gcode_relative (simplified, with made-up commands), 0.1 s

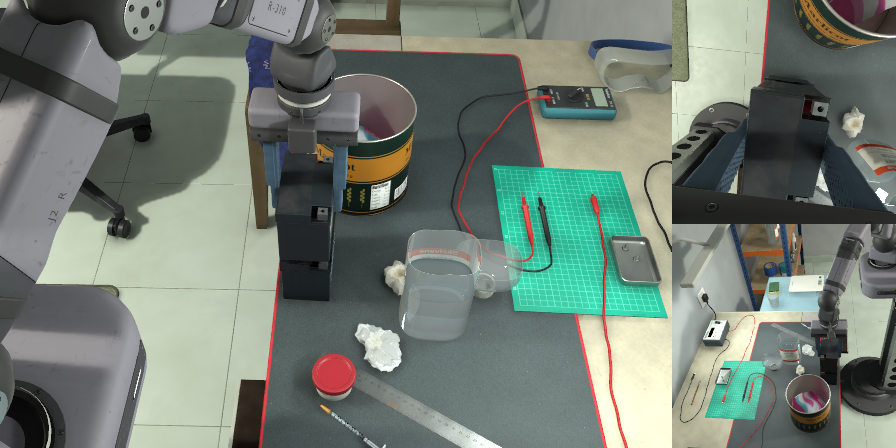R 296 430 153, 0 0 -100, 100 -3 0, 70. Camera 350 -244 861, -2 66 -75, 100 3 1

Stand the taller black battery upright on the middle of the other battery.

G91 G1 X0.0 Y-0.5 Z-2.8 A0.0 B0.0 C0.0 S57.7
